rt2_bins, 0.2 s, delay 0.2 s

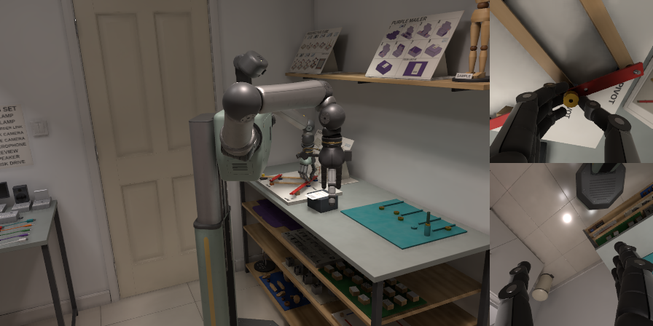R 379 -346 374, 0 -1 -100, 0 100 -1, 126, tips 0 -75 145, 23 74 147, 0 74 147, -23 74 147. L 260 712 75, 0 0 -100, 74 67 0, 20, tips 0 19 145, 23 -13 146, 0 -19 147, -23 -14 146. Base. Camera 362 -1512 800, -20 94 -27, 98 19 -5

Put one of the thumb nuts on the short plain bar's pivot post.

0 128 128 128 128 128 128 0 128 128 128 128 128 128 128 128 128 128 128 128 128 128 128 128 128 56 245 128 127 128 128 128 128 128 129 128 128 128 128 128 128 128
